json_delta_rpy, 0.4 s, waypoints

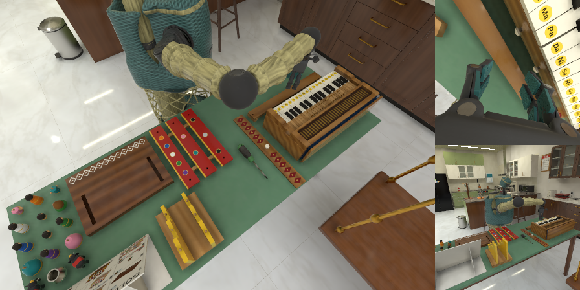R 655 -131 115, -1 0 -100, 2 -100 0, 66. Base. Camera 481 -998 890, -12 47 -87, 97 23 -1

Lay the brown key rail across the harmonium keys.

{"arm": {"position": {"x": 1.9, "y": 1.5, "z": -15.1}, "rotation": {"roll": 0.4, "pitch": -0.3, "yaw": 33.9}}}
